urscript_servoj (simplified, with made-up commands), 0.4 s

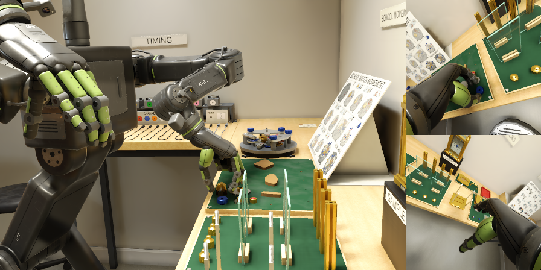R joints -18 79 60 116 86 -97 17, 350 -458 254, 0 0 -100, 100 0 0, 96, tips 15 -12 123, 21 106 124, 4 106 125, -13 107 122, -28 104 102. L joints 92 1 -102 104 58 -99 124, 417 -60 43, 0 0 -100, -94 -35 0, 29, tips 16 -25 124, 24 -69 126, 7 -69 125, -10 -40 66, -21 -39 59. Torso joints 429. Base. Camera 684 -835 344, -36 91 -21, 93 35 -5
right: servoj([-0.3141, 1.3855, 1.0481, 2.0203, 1.5094, -1.6894, 0.2895])
right: rq_move(0)
right: set_thumb([0.015, -0.012, 0.123])
right: set_index([0.021, 0.106, 0.124])
right: set_middle([0.004, 0.106, 0.125])
right: set_ring([-0.013, 0.107, 0.122])
right: set_little([-0.028, 0.104, 0.102])
left: servoj([1.6004, 0.0129, -1.7793, 1.8085, 1.0177, -1.7282, 2.1707])
left: rq_move(177)
left: set_thumb([0.016, -0.025, 0.124])
left: set_index([0.024, -0.069, 0.126])
left: set_middle([0.007, -0.069, 0.125])
left: set_ring([-0.010, -0.040, 0.066])
left: set_little([-0.021, -0.039, 0.059])
set_torso([0.429])
set_base([0.000, 0.000, 0.0000])

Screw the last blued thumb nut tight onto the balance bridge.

left: servoj([1.5892, 0.0120, -1.7881, 1.8092, 1.0063, -1.7252, 2.1776])
left: set_thumb([0.015, -0.025, 0.124])
set_base([0.000, 0.000, -0.0001])
